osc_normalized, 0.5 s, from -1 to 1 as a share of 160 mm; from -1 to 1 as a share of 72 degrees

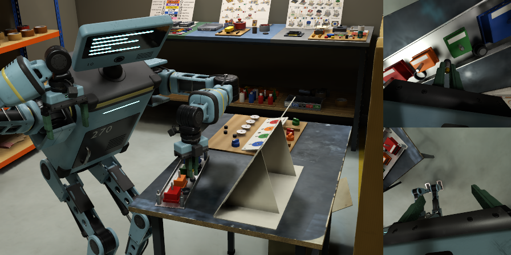R 342 -323 278, 0 0 -100, 0 -100 0, 110. L 496 35 36, 0 1 -100, 20 98 1, 11. Base. Camera 1480 -999 776, -64 67 -37, 74 67 -4

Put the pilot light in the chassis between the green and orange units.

[0.000, 0.000, 0.000, 0.000, 0.000, 0.000, -1.00, 0.000, 0.000, 0.000, 0.000, 0.000, 0.000, 0.61, 0.000, 0.000, 0.000]
